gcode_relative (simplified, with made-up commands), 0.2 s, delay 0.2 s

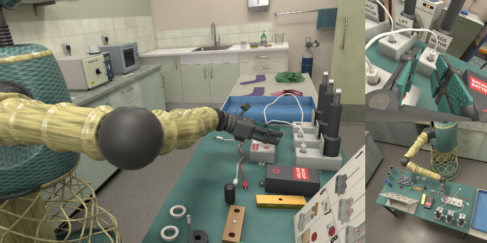R 920 -146 111, 93 -14 -34, -15 -99 1, 28. Camera 571 -953 519, 4 93 -36, 99 -8 -9

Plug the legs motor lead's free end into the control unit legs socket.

G91 G1 X-17.9 Y20.1 Z3.5 A1.4 B6.6 C-3.7 S36.5
